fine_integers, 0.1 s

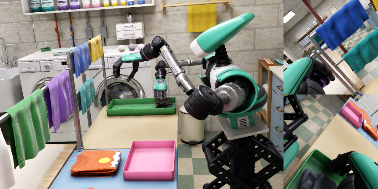R 352 -310 59, 0 1 -100, 7 100 1, 66, tips 15 6 124, 21 88 125, 4 87 125, -13 88 121, -27 86 110. L 526 155 341, 41 -9 -91, -89 19 -42, 33, tips 15 -23 125, 21 -71 126, 4 -71 125, -13 -72 122, -27 -73 109. Base. Camera 369 1550 675, 6 -96 -29, -100 -4 -8
35225,-31015,5942,-1038,-31347,-113,6638,1478,610,12441,2107,8753,12517,404,8743,12532,-1268,8811,12150,-2696,8635,10998,52612,15523,34128,-17752,22025,-4830,3322,1533,-2309,12451,2081,-7127,12576,408,-7134,12542,-1251,-7202,12180,-2731,-7344,10922,0,0,0

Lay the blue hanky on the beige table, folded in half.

35379,-30998,7409,-1038,-31324,-115,6624,1484,615,12443,2124,8822,12507,391,8797,12490,-1266,8757,12148,-2779,9002,10844,52621,15525,34127,-17753,22025,-4830,3355,1544,-2276,12456,2082,-7121,12578,433,-7105,12562,-1253,-7196,12183,-2726,-7328,10921,-4,-8,1
